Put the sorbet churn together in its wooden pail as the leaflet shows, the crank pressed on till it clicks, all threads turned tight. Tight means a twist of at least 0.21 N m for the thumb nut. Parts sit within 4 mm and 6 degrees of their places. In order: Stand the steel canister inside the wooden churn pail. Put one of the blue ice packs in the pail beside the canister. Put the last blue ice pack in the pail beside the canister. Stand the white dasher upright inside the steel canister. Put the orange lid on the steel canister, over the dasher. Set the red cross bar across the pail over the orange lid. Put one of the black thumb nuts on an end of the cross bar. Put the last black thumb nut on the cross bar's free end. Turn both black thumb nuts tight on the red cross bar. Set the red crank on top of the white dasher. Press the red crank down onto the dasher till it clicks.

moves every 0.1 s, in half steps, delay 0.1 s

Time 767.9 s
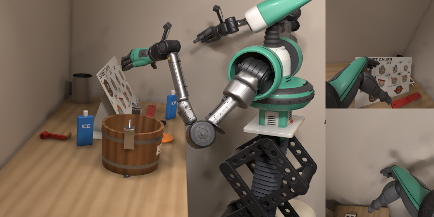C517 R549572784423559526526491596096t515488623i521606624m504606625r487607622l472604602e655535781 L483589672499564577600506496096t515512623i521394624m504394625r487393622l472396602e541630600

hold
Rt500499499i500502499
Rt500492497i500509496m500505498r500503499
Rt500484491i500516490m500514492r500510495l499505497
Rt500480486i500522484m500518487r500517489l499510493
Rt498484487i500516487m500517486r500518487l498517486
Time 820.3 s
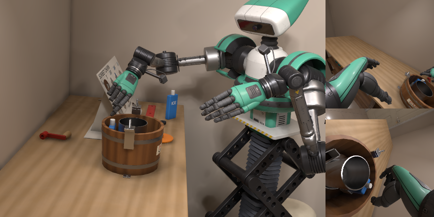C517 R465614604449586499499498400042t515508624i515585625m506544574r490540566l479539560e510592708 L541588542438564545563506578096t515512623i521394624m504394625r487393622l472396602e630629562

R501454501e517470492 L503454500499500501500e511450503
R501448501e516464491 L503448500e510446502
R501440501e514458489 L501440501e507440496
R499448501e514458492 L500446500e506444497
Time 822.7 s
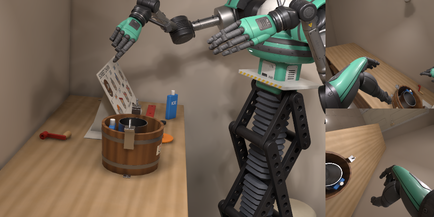C517 R465569604449586498499498400042t515508624i515585625m506544574r490540566l479539560e521554701 L541543542438564545563506578096t515512623i521394624m504394625r487393622l472396602e636579563

hold
Re506510492
Re516526479
Re525538468
Re528538463
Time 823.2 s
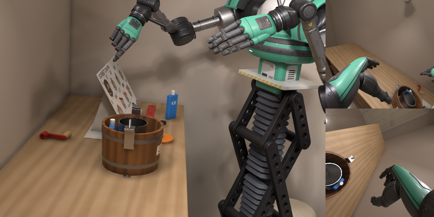C517 R465569605449586498499497400042t515508624i515585625m506544574r490540566l479539560e524558698 L541543542438564545563506578096t515512623i521394624m504394625r487393622l472396602e636579563

R500498500e529534461
R499496501501502501500e531528460
Re525520468
R501500501
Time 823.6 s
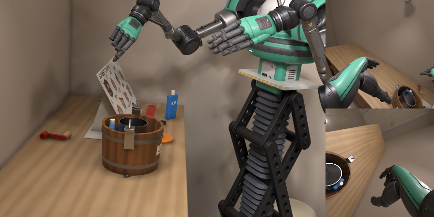C517 R465569605449586499499498400042t515508624i515585625m506544574r490540566l479539560e530564690 L541543542438564545563506578096t515512623i521394624m504394625r487393622l472396602e636579563

R501500501500500500500
hold
hold
R511508526500504497500t500496500i500504500e497514525
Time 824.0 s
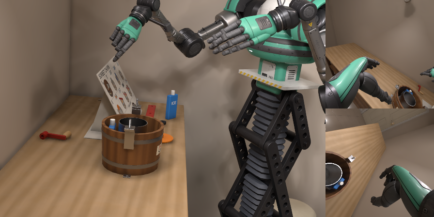C517 R465569605449586499499498400042t515508624i515585625m506544574r490540566l479539560e530565690 L541543542438564545563506578096t515512623i521394624m504394625r487393622l472396602e636579563

R523518553497508494500t500491500i500509500
R535528583496512490500t500486500i500514500
R544534602495514489500t500486499i500513499
R548540614496514487500
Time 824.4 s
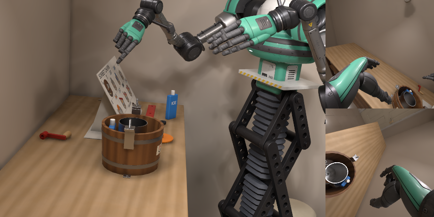C517 R470573616453588500493496400060t515496624i515598625m506544574r490540566l479539560e532575703 L541543542438564545563506578096t515512623i521394624m504394625r487393622l472396602e636579563

R549542616496516487500
R548540614496516487500t500499500
R549542613495516486500
R548542614496516484500
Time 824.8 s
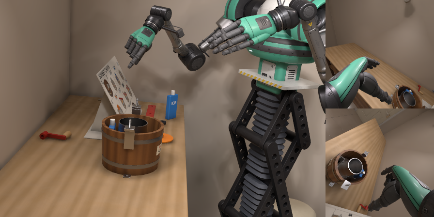C517 R479580636459591501483494402068t515490624i515603624m506544574r490540566l479539560e539585717 L541542542438564545563506577096t515512623i521394624m504394625r487393622l472396602e636579563

R549542616496516484500
R549540616498516486500e576530585
R549542616498516486500e586526581
R548544614498516486500e593518580
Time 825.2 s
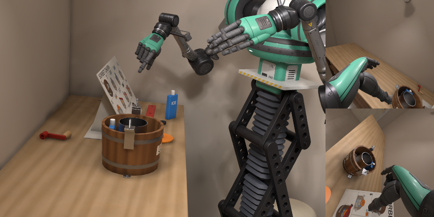C517 R489589659468595502472492404068t515491624i515603624m506544574r490540566l479539560e552592735 L541542542438564545563506577096t515512623i521394624m504394625r487393622l472396602e636579563

R547546613498516486500e600510576
R545546614498516486500e606504565
R545546614498518486500e612500554
R545548614498518486500e614494541
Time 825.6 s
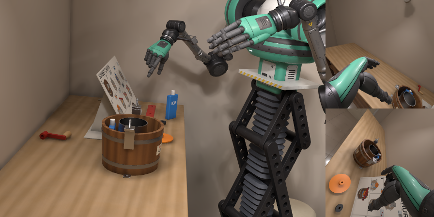C517 R499598682477597502461492408068t515491624i515603624m506544574r490540566l479539560e573595750 L541542542438564545563506577096t515512623i521394624m504394625r487393622l472396602e636579563

R545548614499516487500e612490531
R545548614499516487500e607484520
R545550614499518484500e602480511
R544550616499518484500e592478504
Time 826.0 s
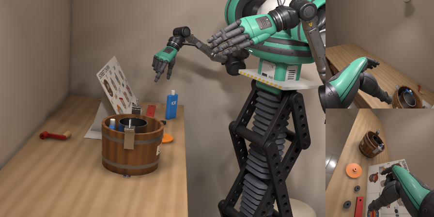C517 R509608705486599502450494413068t515491624i515603624m506544574r490540566l479539560e596593757 L541543542438564545563506578096t515512623i521394624m504394625r487393622l472396602e636579563

R542548614498518486500
R540546606499516487500
R536540593499514487500
R529532574499510490500
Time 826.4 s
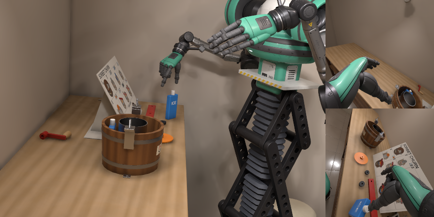C517 R518618727495600501440498420068t515491624i515603624m506544574r490540566l479539560e613589757 L541542542438564545563506578096t515512623i521394624m504394625r487393622l472396602e636579563

R521524554499508493500
R511512529
R504504510
hold
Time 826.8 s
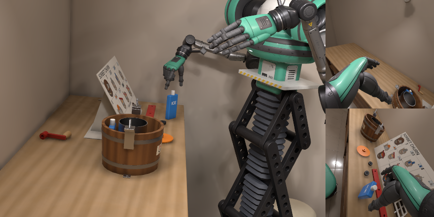C517 R523623739500600500435500424068t515491624i515603624m506544574r490540566l479539560e618586757 L541542542438564545563506578096t515512623i521394624m504394625r487393622l472396602e636579563

hold
hold
hold
hold
hold
hold
R499500499
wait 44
R500514500500502500500t500506501i500493501
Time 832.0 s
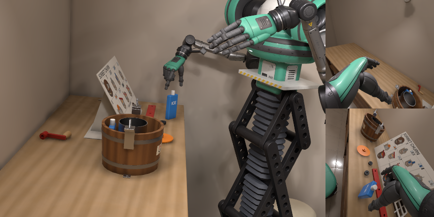C517 R522623739500600500435500424068t515491624i515603624m506544574r490540566l479539560e618587757 L541542542438564545563506578096t515512623i521394624m504394625r487393622l472396602e636579563

R499530499500504500500t500511501i500487501
R499540499t500513501i500486501e506496500
R499540499t500511500i501488500e505486514
R500536500t500509500i501489500e504488513
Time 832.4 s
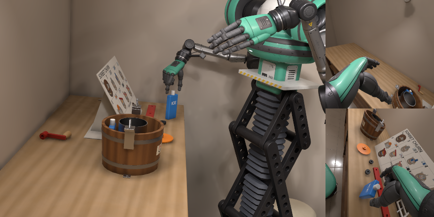C517 R522630739501600500434500425046t515504625i515587626m506544574r490540566l479539560e619586757 L541542542438564545563506578096t515512623i521394624m504394625r487393622l472396602e636579563

R500528500t500509500i500489500
R500516500t500510500i500488500
Rt500499500i500498500
Rt500507499i501492499m500500498r500501498l500500498
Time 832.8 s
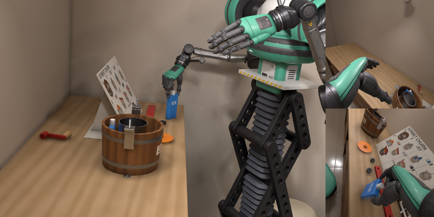C517 R522633739500600500434500425039t515508625i515580626m506544574r490540566l479539560e619585757 L541542542438564545563506578096t515512623i521394624m504394625r487393622l472396602e636579563

Rt501515499i502485498m500500497r500500497l500500497
Rt501519498i502483497m500500497r500500497
Rt501520498i502480497m500500497r500500497l501500497
Rt501520498m500500497r500500497
Rm500500497r500500497l501501498
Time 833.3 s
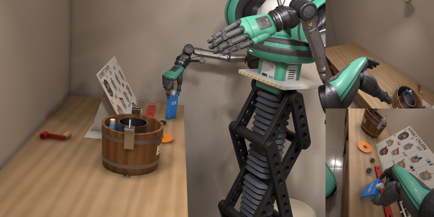C517 R522634739500600500434500425037t515510625i516579625m506544570r490540562l479539556e619585757 L541542542438564545563506578096t515512623i521394624m504394625r487393622l472396602e636579563

Rm500500497r500500497l500500498
hold
Rm500500497r500501497l500500498
hold
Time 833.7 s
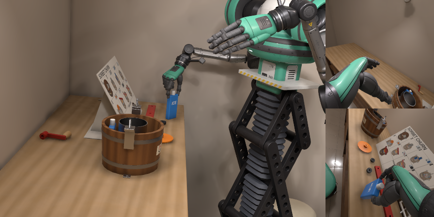C517 R522634739500600500434500425037t515510625i516579625m506544567r490540559l479539554e619585757 L541542542438564545563506578096t515512623i521394624m504394625r487393622l472396602e636579563

Rm500500497l500501498
hold
Rm500501498r499501499l500501499
R500494500
R500480500
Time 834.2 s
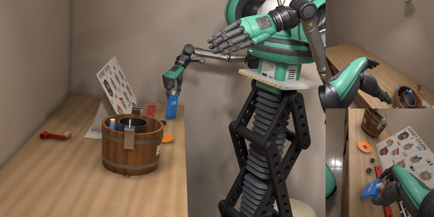C517 R522634739500600500434500425037t515510625i516579626m506545563r490541557l478541551e619585757 L541542542438564545563506578096t515512623i521394624m504394625r487393622l472396602e636579563

R500464494r500502499l500501499
R498448486500498500500
R493444457500492500500
R485446420497488500500
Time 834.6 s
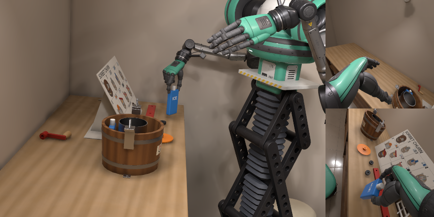C517 R522626737500600500435500424038t515509625i516579626m506545563r490543556l478542551e619585759 L541542542438564545563506578096t515512623i521394624m504394625r487393622l472396602e636579563

R482452391497484500500
R478454378496482501500
R478454375496482501500
R478454375496482501500
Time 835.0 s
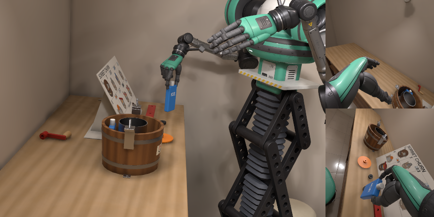C517 R518616715500600498444499417038t515509625i516579626m506545563r490543556l478542550e609587761 L541542542438564545563506578096t515512623i521394624m504394625r487393622l472396602e636579563

R479452376496482501500e397526485
R479452376494482500500e390526472
R479454374494482500500
R479456374494482500500
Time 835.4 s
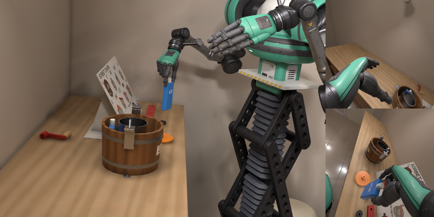C517 R513606687501600496456497410038t515509625i516579626m506545563r490543556l478542550e582593757 L541542542438564545563506578096t515512623i521394624m504394625r487393622l472396602e636579563

R478458372494482503500
R478460372494482503500e400510421
R479464371493482501500e412506407
R481466369493482501500e422500400
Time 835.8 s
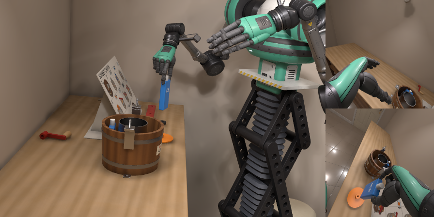C517 R509598661500600494468494405038t515509625i516579626m506545563r490543556l478542550e561594742 L541542542438564545563506578096t515512623i521394624m504394625r487393622l472396602e636579563

R479468368494482503500e431492398
R481470367494482503500
R481470367493482501500
R482468368491480503500
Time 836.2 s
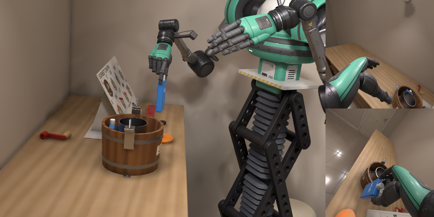C517 R505593634500600491480491402038t515509625i516579626m506545563r490543556l478542550e547591721 L541542542438564545563506578096t515512623i521394624m504394625r487393622l472396602e636579563

R482468374493480504500e451458408
R483472378494482503500e444442429
R486480398494486503500e446440452
R489490428494490503500e460450472
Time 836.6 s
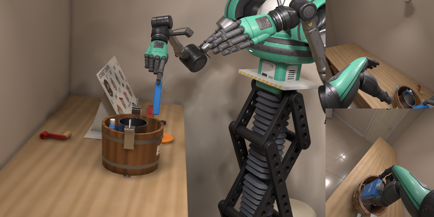C517 R501588613500599489491489401037t515509625i516579626m506545563r490543556l478542550e538583708 L541543542438564545563506578096t515512623i521394624m504394625r487393622l472396602e636579563

R494506456494494500500e482474487
R498522480e497496497
R500526494
hold
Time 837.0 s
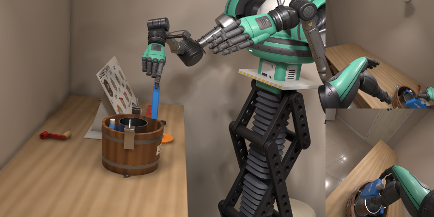C517 R500590605500599487495487401038t515509625i516579626m506545563r490543556l478542550e533577704 L541542542438564545563506578096t515512623i521394624m504394625r487393622l472396602e636578563

R501502499
hold
hold
hold
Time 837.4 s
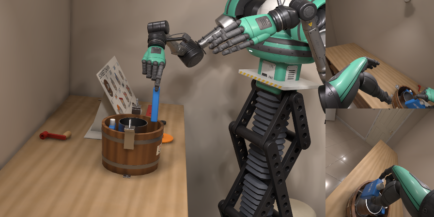C517 R500591605500599486495487401038t515509625i516579626m506545563r490543556l478542550e534578705 L541542542438564545563506578096t515512623i521394624m504394625r487393622l472396602e636579563

hold
Rt502520498
hold
hold
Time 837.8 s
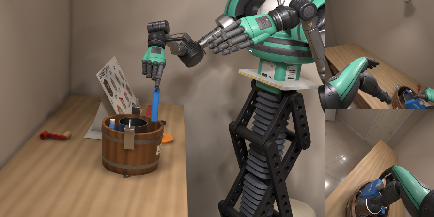C517 R500591605500599486495486401038t515509625i516579626m506545563r490543556l478542550e534578705 L541542542438564545563506578096t515512623i521394624m504394625r487393622l472396602e636579563

R500516503
R500534503
R500552503
R500558503500500503500
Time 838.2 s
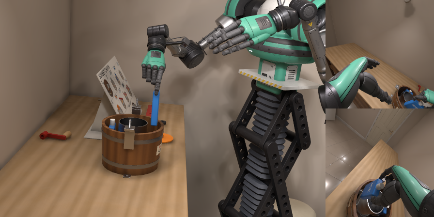C517 R500596605500599486495486401038t516509625i516579626m506545563r490543556l478542550e535579705 L541542542438564545563506578096t515512623i521394624m504394625r487393622l472396602e636579563

R500564503
R501560501499502501500
R501548501
R501534501
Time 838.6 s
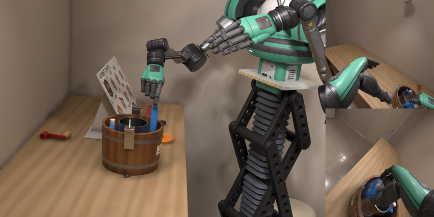C517 R500610605499599486494486401038t516509625i516579626m506545563r490543556l478542550e539584708 L541542542438564545563506578096t515512623i521394624m504394625r487393622l472396602e636579563

R499516501
R500504500
hold
hold
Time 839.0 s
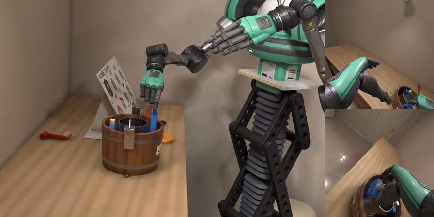C517 R500612605499599486494486401038t516509625i516579626m506545563r490543556l478542550e539584708 L541542542438564545563506578096t515512623i521394624m504394625r487393622l472396602e636579563

hold
hold
hold
R500500500
R500502500
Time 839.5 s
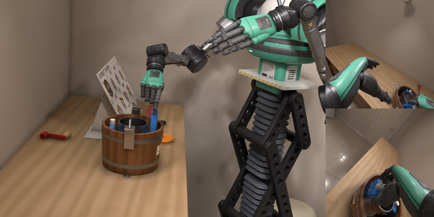C517 R500612605499599486494486401038t516509625i516579626m506545563r490543556l478542550e539584708 L541542542438564545563506578096t515512623i521394624m504394625r487393622l472396602e636579563

R500504500
R500508500
R501510501
R501510504
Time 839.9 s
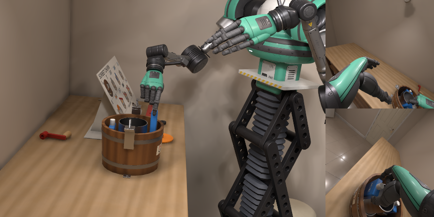C517 R500613605499599486494486401038t516509625i516579626m506545563r490543556l478542550e539584708 L541542542438564545563506578096t515512623i521394624m504394625r487393622l472396602e636579563

R500508506
R500504503503500500500
R499502499506500500500
R500502494508500500500
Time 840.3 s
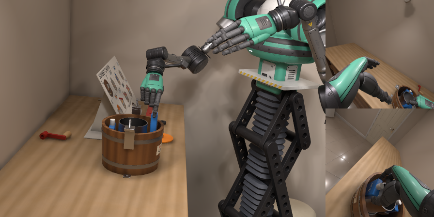C517 R500615606499599487494487401038t516509625i516579626m506545563r490543556l478542550e540585708 L541542542438564545563506578096t515512623i521394624m504394625r487393622l472396602e636579563

R500506492508500500500
R502508490508500500500
R500508492507500499500
R499508493507500499500
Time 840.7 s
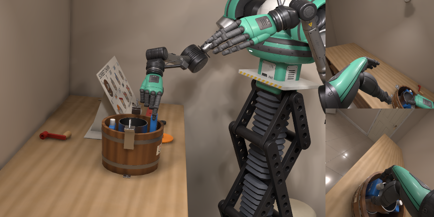C517 R500616604499600492494492400038t516509625i516579626m506545563r490543556l478542550e539583705 L541543542438564545563506578096t515512623i521394624m504394625r487393622l472396602e636579563

R499508493506500500500
R499508493506500500500
R502508493
R503508494506500500500
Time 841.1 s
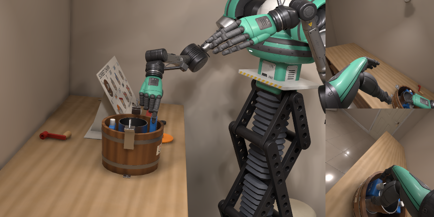C517 R500619603500600497494497400038t516509625i516579626m506545563r490543556l478542550e538582702 L541542542438564545563506578096t515512623i521394624m504394625r487393622l472396602e636579563

R502510496
R499510496503500500500
R499510499
R501508499
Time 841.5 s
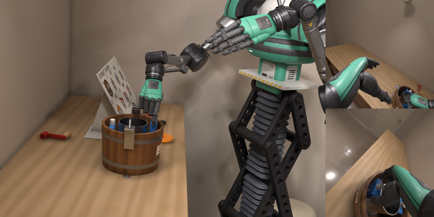C517 R500621602500600499494499400038t516509625i516579626m506545563r490543556l478542550e539581700 L541542542438564545563506578096t515512623i521394624m504394625r487393622l472396602e636579563

R500510500
R500510500
R500510500
R500510500
